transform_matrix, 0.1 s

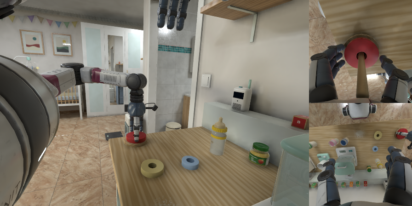R 460 -3 430, 0 0 -100, 0 100 0, 126, tips 0 -75 145, 23 74 147, 0 74 147, -23 74 147. L 470 380 44, 0 0 -100, -26 -97 0, 95, tips 0 59 145, 23 -47 147, 0 -54 147, -23 -48 147. Camera 302 -240 324, 37 91 -21, 93 -37 3
right matrix: -1.000 0.001 0.000 0.460 0.001 1.000 0.000 -0.003 0.000 0.000 -1.000 0.430; gripper: 0.126; thumb: 0.000 -0.075 0.145; index: 0.023 0.074 0.147; middle: 0.000 0.074 0.147; ring: -0.023 0.074 0.147
left matrix: 0.966 -0.257 -0.001 0.470 -0.257 -0.966 -0.004 0.380 0.000 0.004 -1.000 0.044; gripper: 0.095; thumb: 0.000 0.059 0.145; index: 0.023 -0.047 0.147; middle: 0.000 -0.054 0.147; ring: -0.023 -0.048 0.147

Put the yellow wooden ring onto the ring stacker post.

right matrix: -1.000 0.000 0.000 0.460 0.000 1.000 0.000 -0.003 0.000 0.000 -1.000 0.430
left matrix: 0.966 -0.258 -0.002 0.470 -0.258 -0.966 -0.005 0.377 -0.001 0.005 -1.000 0.081; gripper: 0.102; thumb: 0.000 0.061 0.145; index: 0.023 -0.058 0.147; middle: 0.000 -0.058 0.147; ring: -0.023 -0.059 0.147
